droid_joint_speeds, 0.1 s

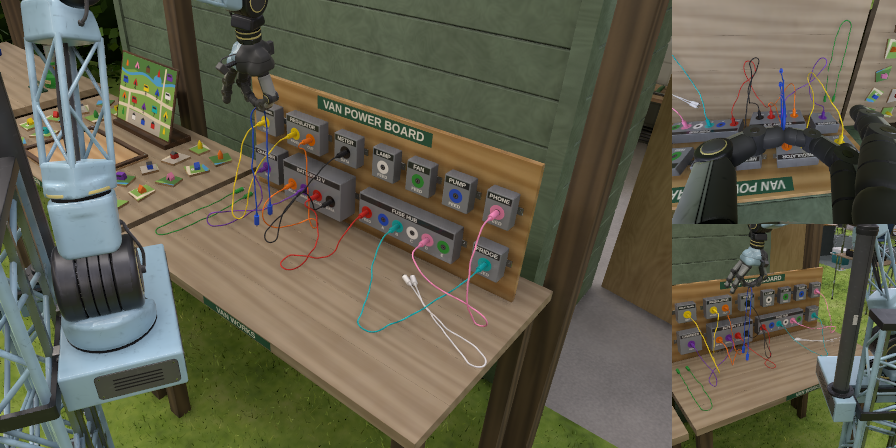R joints -90 17 -49 98 -163 -62 102, 463 496 438, 8 14 -99, -42 90 9, 0, tips 0 -10 159, 30 95 176, 0 7 162, -30 94 177. Torso joints 535. Base. Camera 178 -888 985, 29 79 -54, 94 -34 1

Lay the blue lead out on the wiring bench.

[0.00, 0.00, 0.00, 0.00, 0.00, 0.00, 0.00, 1.00, 0.000, 0.000, 0.000, 0.000, 0.000, 0.000, 0.000, 0.000, 0.000, 0.000, 0.000, 0.000, 0.000, 0.000, 0.000, 0.00]
